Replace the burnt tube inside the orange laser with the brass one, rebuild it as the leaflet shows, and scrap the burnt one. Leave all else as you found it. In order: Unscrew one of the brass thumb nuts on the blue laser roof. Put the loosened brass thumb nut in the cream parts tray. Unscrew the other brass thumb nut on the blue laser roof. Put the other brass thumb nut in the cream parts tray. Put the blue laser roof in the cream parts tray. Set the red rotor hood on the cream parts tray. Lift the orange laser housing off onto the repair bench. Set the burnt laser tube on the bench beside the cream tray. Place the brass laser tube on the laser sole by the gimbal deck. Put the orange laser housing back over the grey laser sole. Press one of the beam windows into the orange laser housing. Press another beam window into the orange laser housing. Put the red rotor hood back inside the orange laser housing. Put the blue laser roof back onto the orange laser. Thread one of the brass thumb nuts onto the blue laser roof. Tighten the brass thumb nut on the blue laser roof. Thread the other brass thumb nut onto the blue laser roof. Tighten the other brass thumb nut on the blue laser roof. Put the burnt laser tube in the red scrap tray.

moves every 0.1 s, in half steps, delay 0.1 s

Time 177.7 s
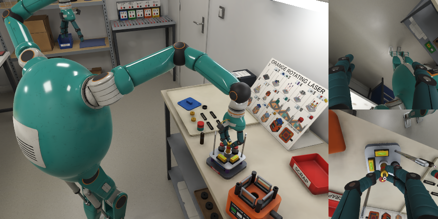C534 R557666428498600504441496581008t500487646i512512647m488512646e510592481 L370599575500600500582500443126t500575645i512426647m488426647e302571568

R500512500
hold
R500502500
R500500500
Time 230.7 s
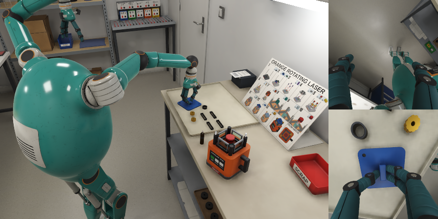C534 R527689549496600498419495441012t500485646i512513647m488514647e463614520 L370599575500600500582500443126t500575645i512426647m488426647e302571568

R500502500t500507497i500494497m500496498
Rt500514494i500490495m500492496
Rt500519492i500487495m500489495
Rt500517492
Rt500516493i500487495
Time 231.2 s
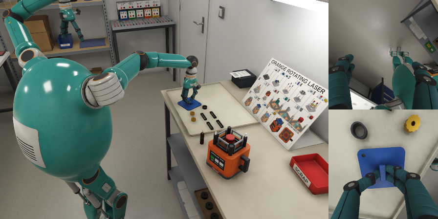C534 R527689549496600498419495442009t500486645i512512647m488512646e463614520 L370599575500600500582500443126t500575645i512426647m488426647e302571568

Rm500489495
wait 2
R500482500
R500462500
R500434500
R499414496
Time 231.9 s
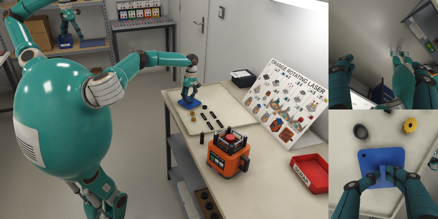C534 R527686549496600498419495442009t500486645i512512647m488512646e462612521 L370599575500600500582500443126t500575645i512426647m488426647e302571568

R505404476e489442501
R511410453e490442499
R517432426e492454498
R523452407e497466495
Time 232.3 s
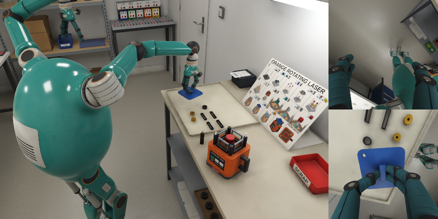C534 R528667544496600498419496441008t500486645i512512647m488512646e460601521 L370599575500600500582500443126t500575645i512426647m488426647e302571568

R524462397e506470493
R524466395e513472491
R525468393e522474490
R526466395e527472487
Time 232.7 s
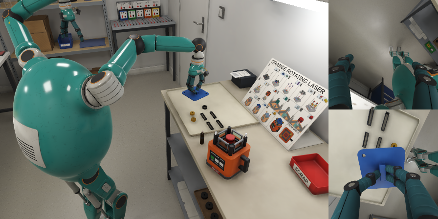C534 R533658523497600498419496441008t500486645i512512647m488512646e461594520 L370599575500600500582500443126t500575645i512426647m488426647e302571568

R524468395
R524468395
R524468395
R524466395
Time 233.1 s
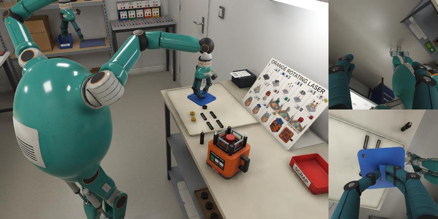C534 R538651500497600498419496441008t500486645i512512647m488512646e467588516 L370599575500600500582500443126t500575645i512426647m488426647e302571568

R524468395
R526468395
R525476393498498501500
R525482391
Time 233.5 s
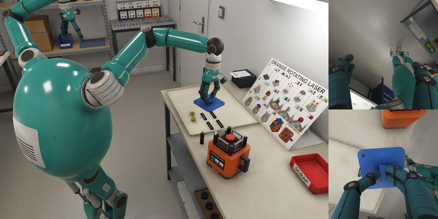C534 R543644477497600498419496441008t500486645i512512647m488512646e478582509 L370599575500600500582500443126t500575645i512426647m488426647e302571568

R525490391
R525494391
R525498393
R525500399
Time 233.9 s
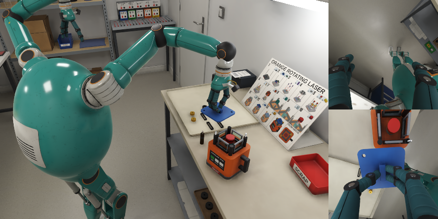C534 R549641454496600498420496441008t500486645i512512647m488512646e491579499 L370599575500600500582500443126t500575645i512426647m488426647e302571568

R520502418
R513506439
R508512465
R504516487
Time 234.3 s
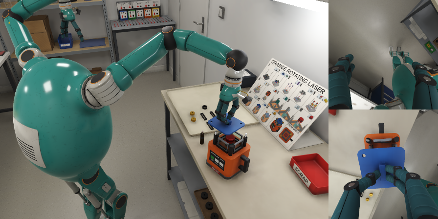C534 R553641435496600498420496441008t500486645i512512647m488512646e501578487 L370599574500600500582500443126t500575645i512426647m488426647e302571568

R501510498
R500504500
R500500500
hold
hold
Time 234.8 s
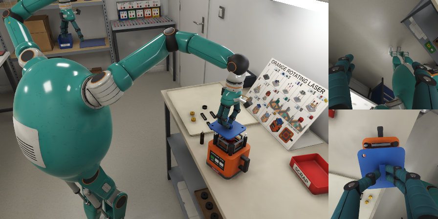C534 R554644434497600497420496441008t500486645i512512647m488512646e502579486 L370599575500600500582500443126t500575645i512426647m488426647e302571568

R503500497
R506502493500502500500
R507502492
R505502491
R507502492498500499500
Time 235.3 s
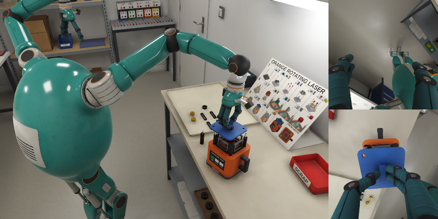C534 R555644432497600497419496441008t500486645i512512647m488512646e503580485 L370599575500600500582500443126t500575645i512426647m488426647e302571568

R507502492498502499500
R507504492
R505506491
R504508495
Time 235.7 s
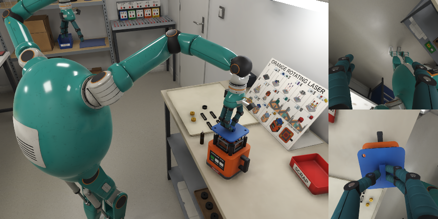C534 R556645431497600497419495442008t500486645i512512647m488512646e505580484 L370599575500600500582500443126t500575645i512426647m488426647e302571568

R502510499498500499500
R502510499
R500510500
R500510500
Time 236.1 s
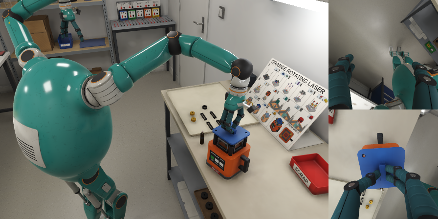C534 R557647430497600496419495442008t500486645i512512647m488512646e505582484 L370599575500600500582500443126t500575645i512426647m488426647e302571568

R500512500
R500512500
R500512500
R500510500
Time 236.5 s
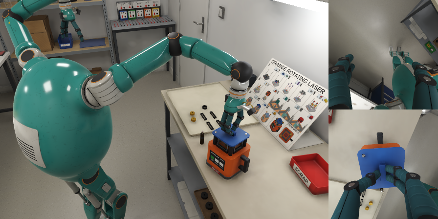C534 R557649430497600496418495442008t500486645i512512647m488512646e506583484 L370599575500600500582500443126t500575645i512426647m488426647e302571568

R500508500
R500504500
hold
R500500500
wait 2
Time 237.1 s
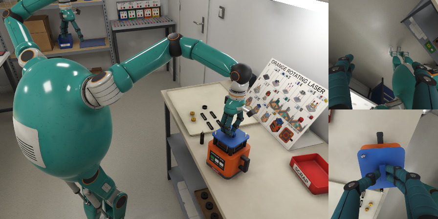C534 R557651430497600496419495442008t500486645i512512647m488512646e506584484 L370599575500600500582500443126t500575645i512426647m488426647e302571568

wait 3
Rt500508497i500493498m500494498
Rt500499500i500499500m500499500
Rt500498500i500501500m500501500
Rt500497500i500503500m500503500
Rt500497500i500504500m500504500
Rt500495500i500508500m500506500
Rt500496500i500506499
hold
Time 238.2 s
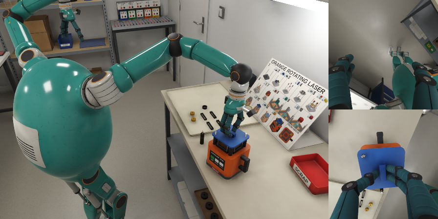C534 R557651430497600496418495442017t500482645i512516647m488516647e506584484 L370599575500600500582500443126t500575645i512426647m488426647e302571568

hold
Rm500501500
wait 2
R500484500
R500468500t500496500i500504500m500505500
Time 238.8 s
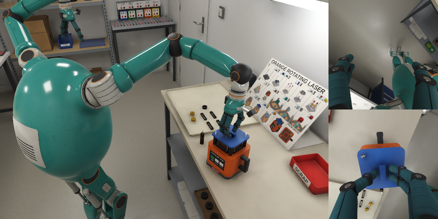C534 R557651430497600496418495442024t500479645i512520646m488520647e506584484 L370599575500600500582500443126t500575645i512426647m488426647e302571568

R496464505500498500500t500495500i500505500
R493472517500496500500
R486482542502490501500
R477490564502484501500
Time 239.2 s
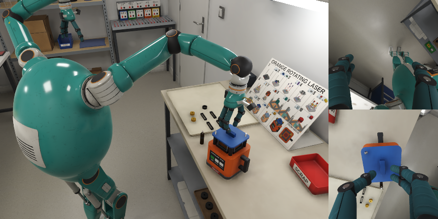C534 R556644431497600496419495441032t500475645i512524646m488524647e504580485 L370599574500600500582500443126t500575645i512426647m488426647e302571568

R471496585500480500500
R467500599501476498500
R466512603502474499500
R465526598502474501500
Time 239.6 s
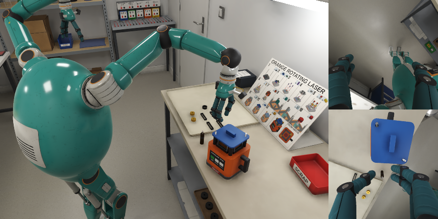C534 R550643448498600496429496430034t500474645i512525646m488525647e493578497 L370599575500600500582500443126t500575645i512426647m488426647e302571568

R469544593502474501500
R471554587504474501500
R471562585504476501500
R472564583502476499500
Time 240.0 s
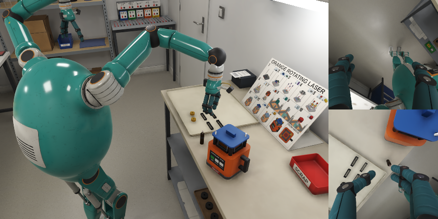C534 R543652468499600497444497417034t500474645i512525646m488525647e481582508 L370599575500600500582500443126t500575645i512426647m488426647e302571568

R472564583502476499500
R472562583502476501500
R472564583502476501500
R472564583502476499500
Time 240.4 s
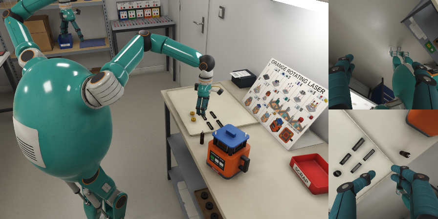C534 R537665486500600498459498409034t500474645i512525646m488525647e471589515 L370599575500600500582500443126t500575645i512426647m488426647e302571568

R474558576502478499500
R477548564502480501500
R485534546502486501500e476540512
R492522529502492501500e483534510
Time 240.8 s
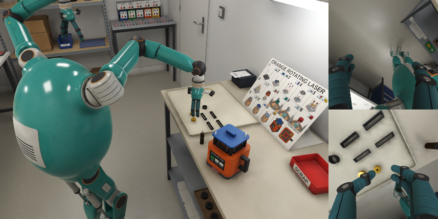C534 R531678502500600499475499403034t500474645i512525646m488525647e463597520 L370599575500600500582500443126t500575645i512426647m488426647e302571568

R496512513502496501500
hold
hold
hold
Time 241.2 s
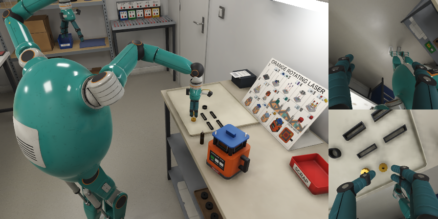C534 R530681507500600500479500402034t500474645i512525646m488525647e461601521 L370599575500600500582500443126t500575645i512426647m488426647e302571568

R498514501
R495528503
R495536503
R497536503499500498500
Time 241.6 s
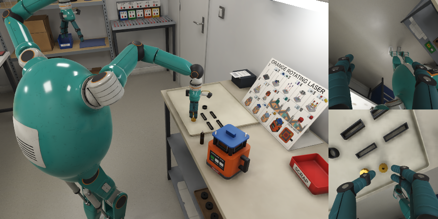C534 R530684507499600501479500402034t500474645i512525646m488525647e461603521 L370599575500600500582500443126t500575645i512426647m488426647e302571568

R498532501
R498526499e498526499
R500514500e500518500
Re500508500
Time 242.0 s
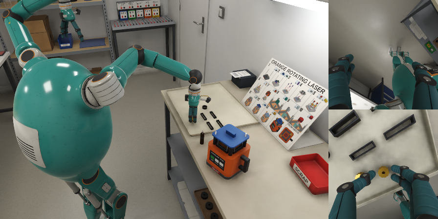C534 R529690507500600500479500402034t500474645i512525646m488525647e460608521 L370599575500600500582500443126t500575645i512426647m488426647e302571568

hold
Rt500504500i500496500m500496500
Rt500511500i500489500m500489500
Rt500509500i500492500m500492500
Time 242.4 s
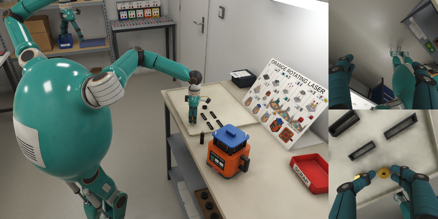C534 R529691507500600500479500402033t500475645i512525646m488524647e460609521 L370599575500600500582500443126t500575645i512426647m488426647e302571568

Rt500504499i500497499m500497499
Rt500507497i500495498m500494498
Rt500511495i500492497m500492497
hold
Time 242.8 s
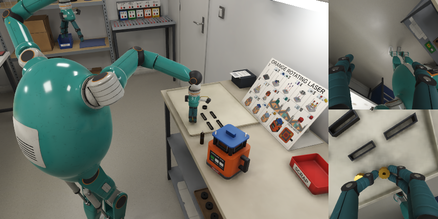C534 R529691507500600500479500402019t500482645i512518646m488517646e460609521 L370599575500600500582500443126t500575645i512426647m488426647e302571568

Rt500509497
hold
hold
R500484500500498500500
